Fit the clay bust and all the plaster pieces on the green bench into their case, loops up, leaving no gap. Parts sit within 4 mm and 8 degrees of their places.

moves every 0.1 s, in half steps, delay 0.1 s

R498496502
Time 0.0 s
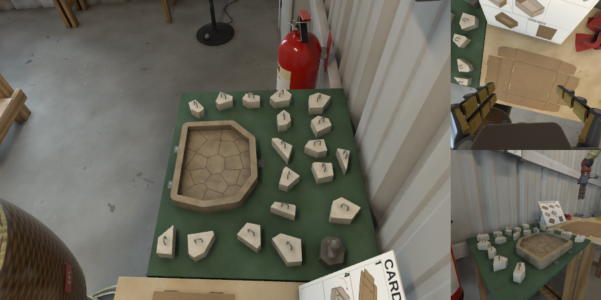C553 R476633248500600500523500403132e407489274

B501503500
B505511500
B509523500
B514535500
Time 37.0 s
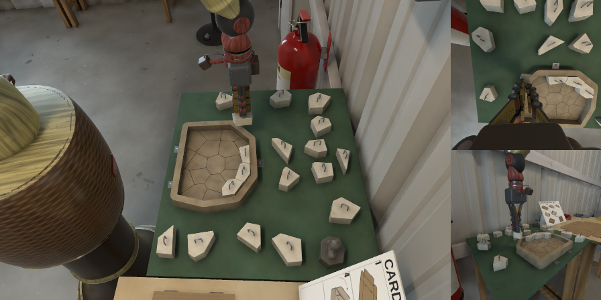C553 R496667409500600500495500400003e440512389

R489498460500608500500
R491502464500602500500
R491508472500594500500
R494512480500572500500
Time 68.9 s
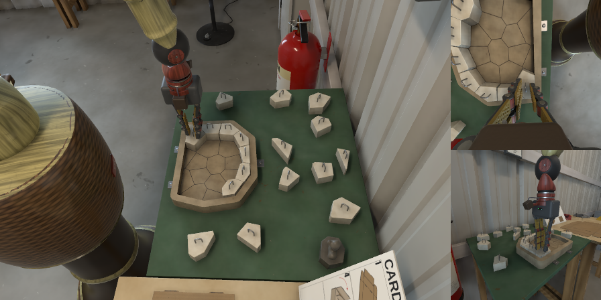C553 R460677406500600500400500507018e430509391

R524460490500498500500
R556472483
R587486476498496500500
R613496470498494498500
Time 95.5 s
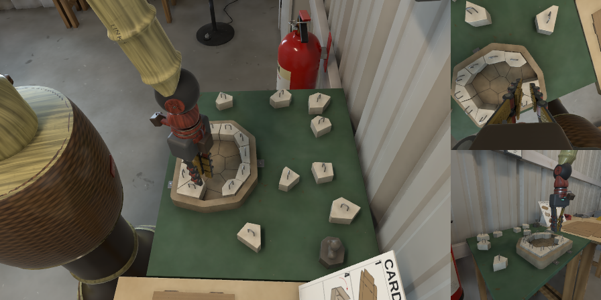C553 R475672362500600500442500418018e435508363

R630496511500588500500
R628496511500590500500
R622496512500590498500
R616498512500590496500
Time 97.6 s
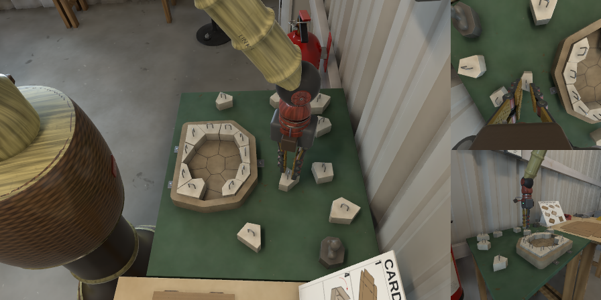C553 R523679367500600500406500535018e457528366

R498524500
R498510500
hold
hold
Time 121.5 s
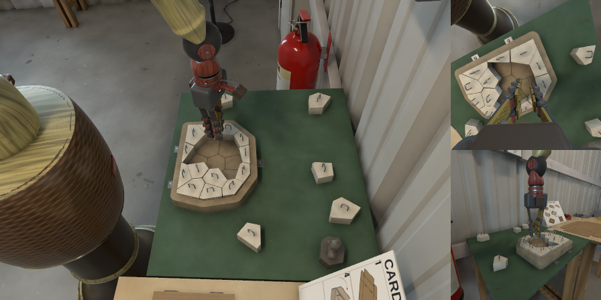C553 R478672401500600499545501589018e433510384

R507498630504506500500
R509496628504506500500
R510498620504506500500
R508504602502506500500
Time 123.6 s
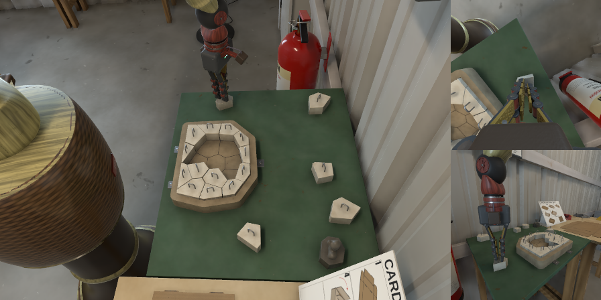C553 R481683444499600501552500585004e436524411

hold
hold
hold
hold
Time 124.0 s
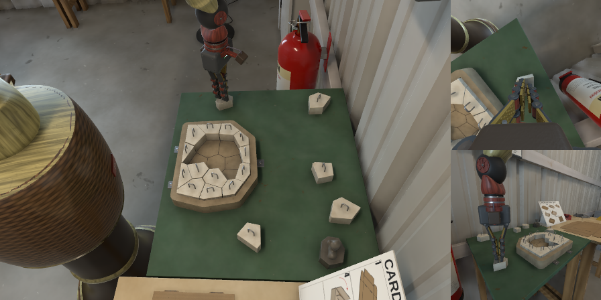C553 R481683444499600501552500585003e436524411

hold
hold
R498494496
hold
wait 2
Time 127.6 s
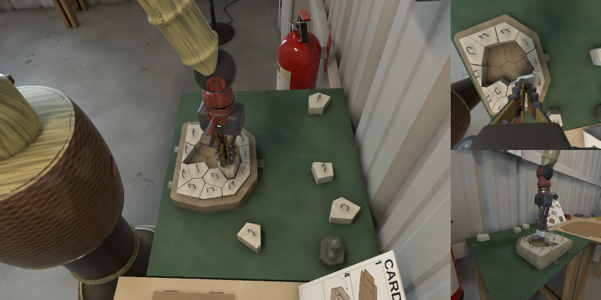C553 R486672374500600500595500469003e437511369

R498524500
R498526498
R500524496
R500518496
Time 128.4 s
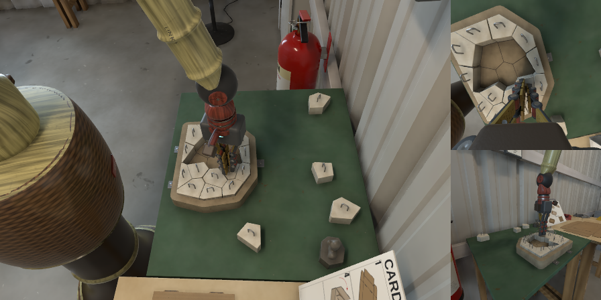C553 R486680373500600500595500469003e442516369

hold
hold
hold
hold
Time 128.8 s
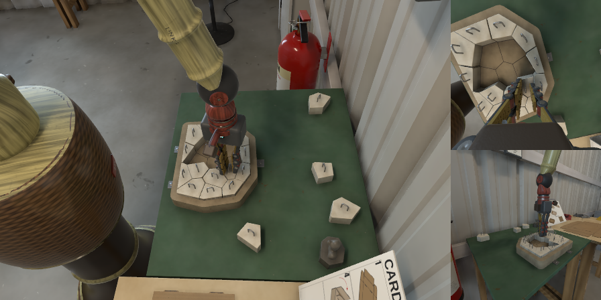C553 R486680373500600500595500469018e442516369

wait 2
R498482500
R500468500
R508458500500498500500
R520460498500496500500
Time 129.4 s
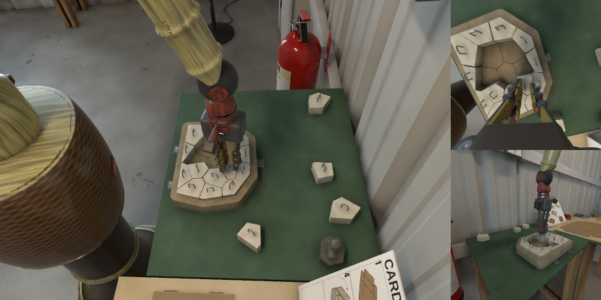C553 R486676373500600500595500469018e440514369

R552472497500490500500
R582488496500484500500
R610498494500478500500
R624498494500476500500
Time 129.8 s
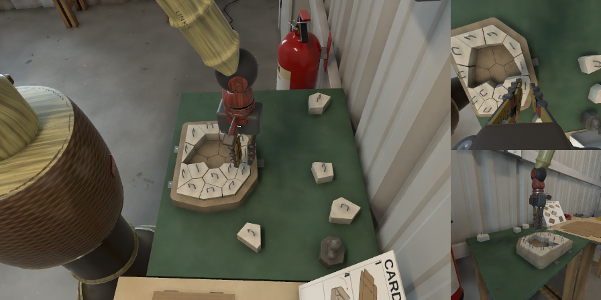C553 R502672373500600500598500479018e444516369

R628496493500474500500
R626496495500474498500
R620496494500474496500
R614496496500474496500
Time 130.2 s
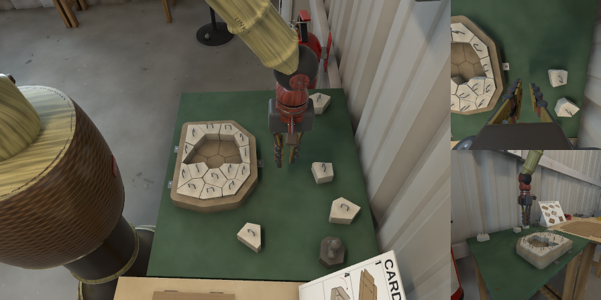C553 R525672372499600500600501495018e453524368

R598502496500476498500
R578510498500478498500
R550516497500484498500
R526516499500490496500
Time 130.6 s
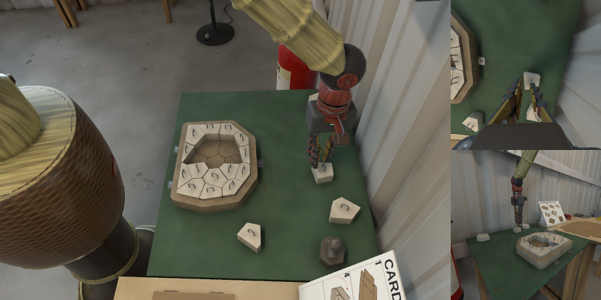C553 R545674372499600500599501513018e464538368

R508510500
R500504500500498498500
hold
hold
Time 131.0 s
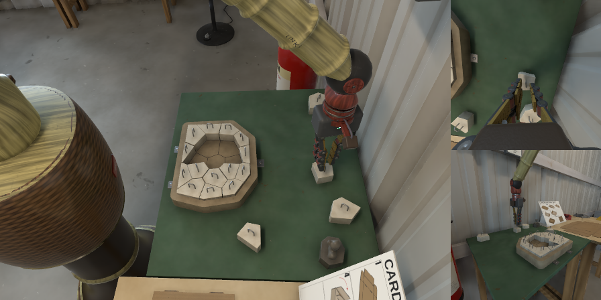C553 R546676372499600500599500515018e465540368

hold
hold
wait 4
R496496502
hold
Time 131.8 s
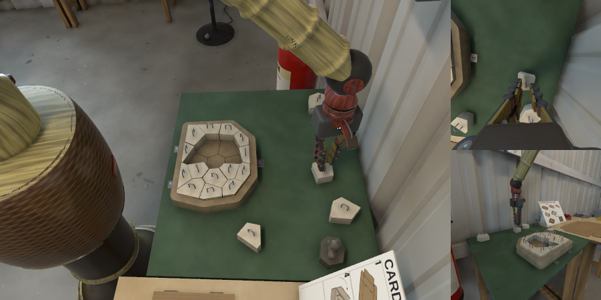C553 R547676372500600500599500515018e465540368

hold
R498496500
hold
R498498500
R498510500
R498524500500500500482
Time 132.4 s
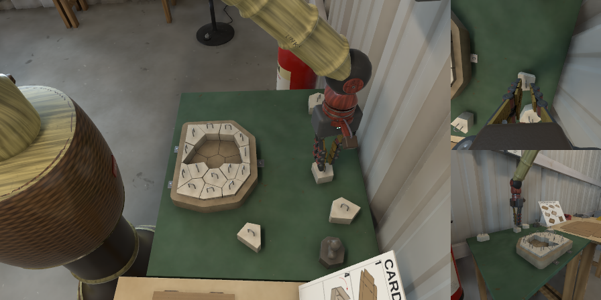C553 R546677372500600500599500515018e466540368

R496530500
R496524500
R496510500
hold
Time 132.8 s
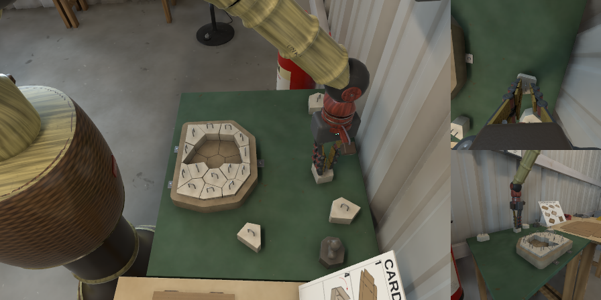C553 R547682372499600500599501515015e467544368

hold
hold
hold
hold
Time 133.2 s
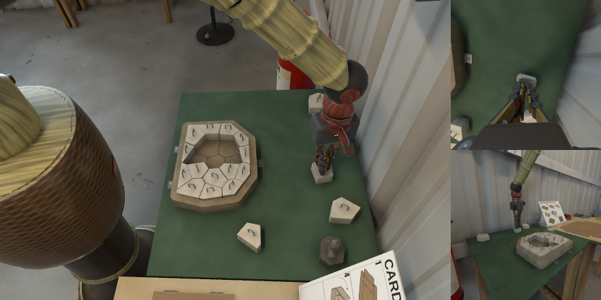C553 R546682372500600500599500515003e467544368

hold
R486476502500518498500
R472454505500538498500
R452426511500566498500
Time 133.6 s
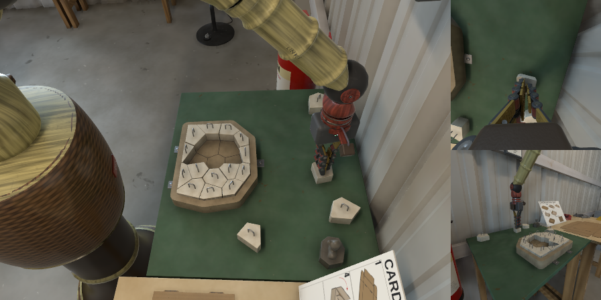C553 R546682372500600500599500511003e466542368

R434416515500588502500
R424424516500604502500
R420446518502610502500
R418474516502614502500
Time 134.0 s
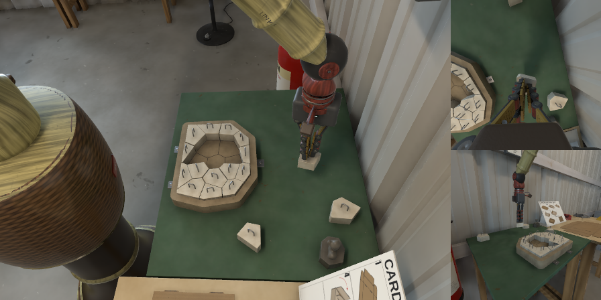C553 R534667374502600500590498456003e456526369

R420490516502616502500
R418498516500614504500
R418496518500614502500
R416496516500614502500
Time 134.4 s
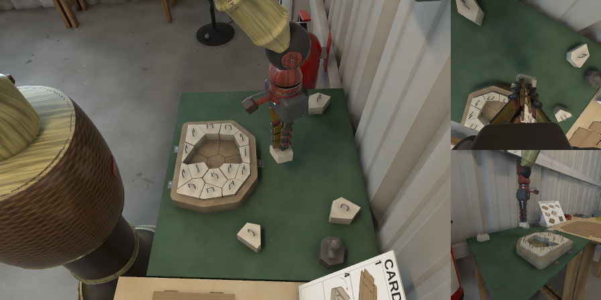C553 R518664378501600500531499405003e448516371

R416496516502616500500
R418496516502614502500
R422496516502614502500
R430498515500612502500
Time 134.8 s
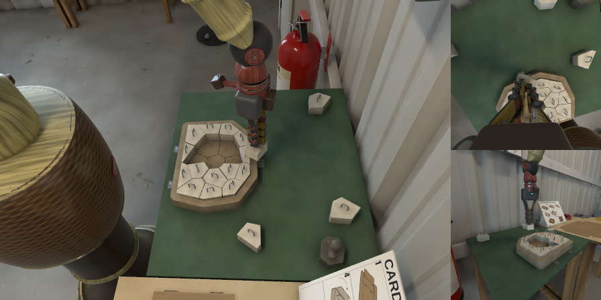C553 R499664382500600499445499417003e438509374

R440500511500608500500
R456508507500588500500
R472518503502564500500
R484526502502536502500
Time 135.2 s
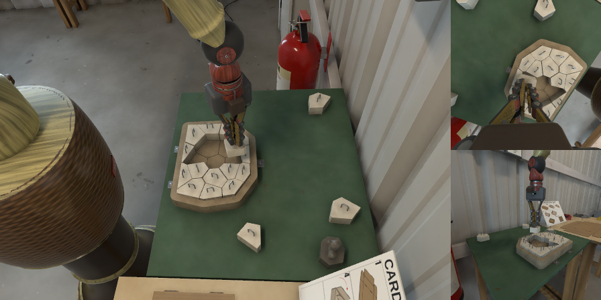C553 R489665384500600499406500465003e434507375

R492526500502516502500
R498518498500504500500
R498510498
hold
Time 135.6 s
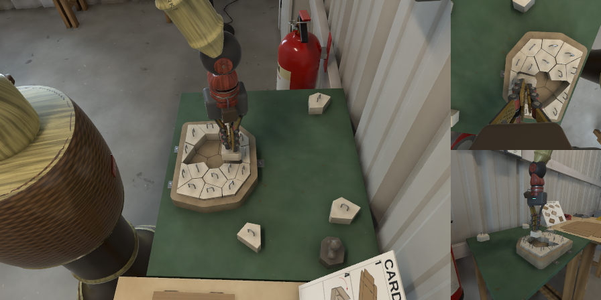C553 R487671384499600500402499481003e437511375

hold
hold
hold
hold
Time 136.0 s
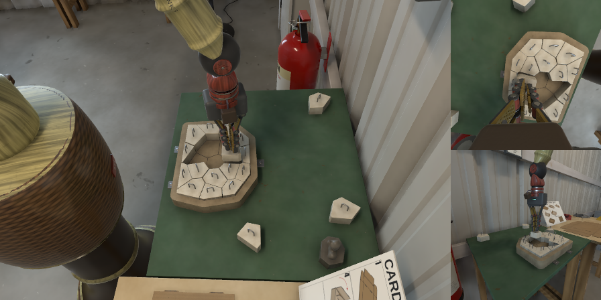C553 R487671384499600500402499481003e437511376

hold
hold
R498496496
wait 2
R500498498
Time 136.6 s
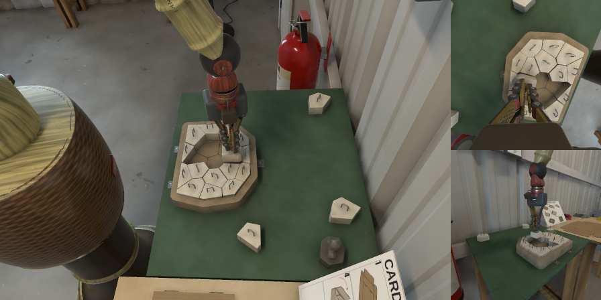C553 R487671384499600500402499481003e437511375

hold
hold
R500500498
R500504498
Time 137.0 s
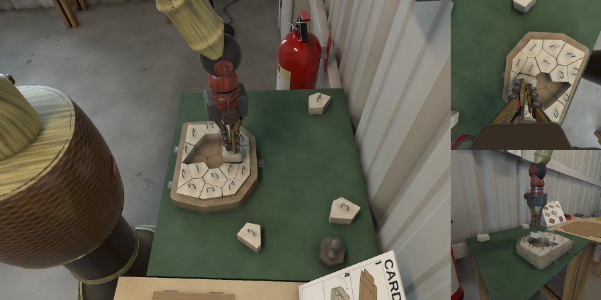C553 R488671384499600500402499481003e437511375

R500516498500502500500
R498526498
R498530498
R498526496
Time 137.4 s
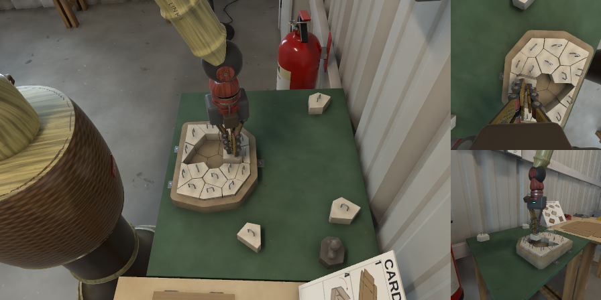C553 R488676384499600500402499482003e441515376

R498518496
R498512496500500498512
R498504498
hold
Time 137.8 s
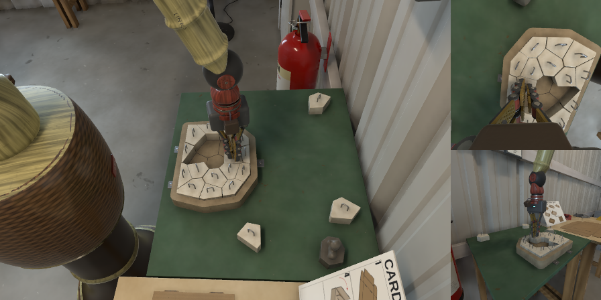C553 R488680384499600500402499482003e442517376

hold
hold
hold
hold
hold
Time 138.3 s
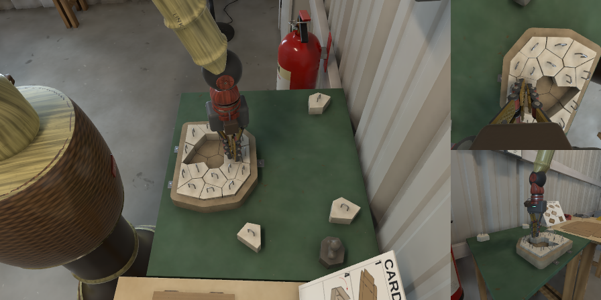C553 R488680384499600500402499482009e442517376

hold
hold
hold
hold
R500482498
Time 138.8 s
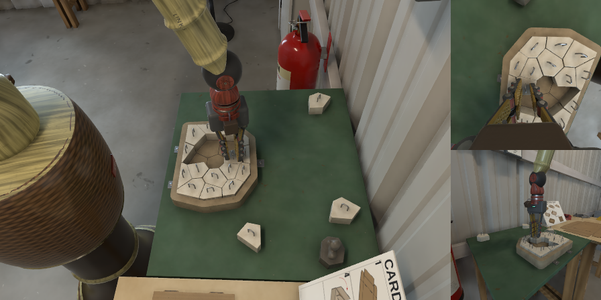C553 R488680384499600500402499482018e442517376

R502468498
R510456494500496500500
R518460484500492500500
R545474467500486500500
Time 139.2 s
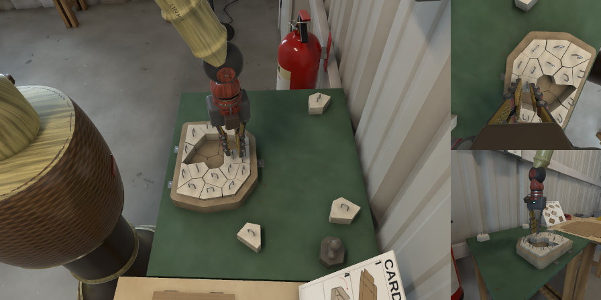C553 R490673383500600500402500479018e439513375

R573488449502480502500
R597496436500474502500
R609498428500470500500
R611498426500468498500
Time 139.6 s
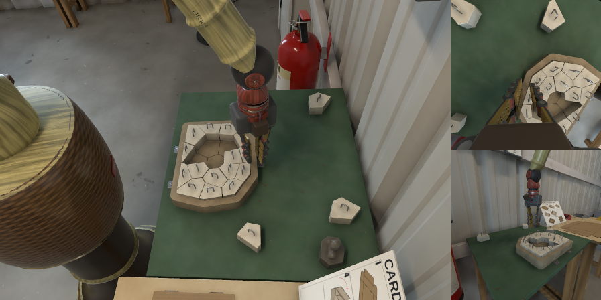C553 R505672373499600500406499466018e445516370

R609496426500466498500
R607496426498466498500
R609496428498468498500
R607498432498468498500
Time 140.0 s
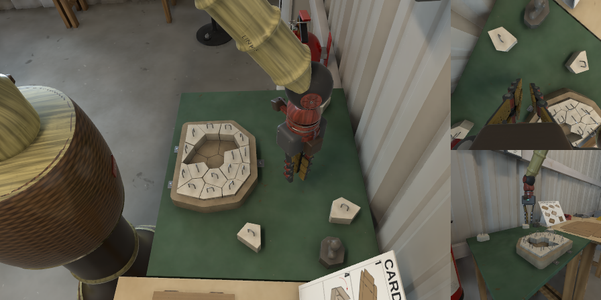C553 R531672357498600500418499442018e458529360

R601498434500468498500
R585502444500470498500
R569508455500472496500
R545514473498478496500
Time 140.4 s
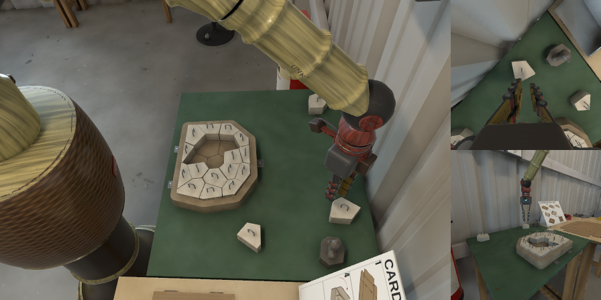C553 R550673345498600501432499426018e466541353

R524516484498486498500
R508510496498494498500
R500506500
hold
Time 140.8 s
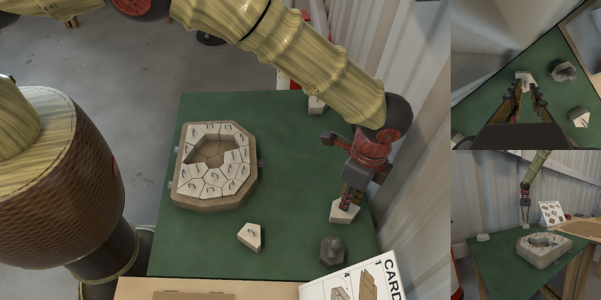C553 R554676343499600500437499422018e468546352

hold
hold
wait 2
R496496504
R496494506
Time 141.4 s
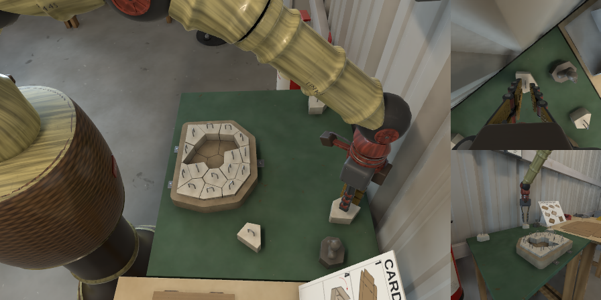C553 R554677343499600500437500422018e468546352

hold
hold
hold
R496512500500498500500
R498526500500498500482
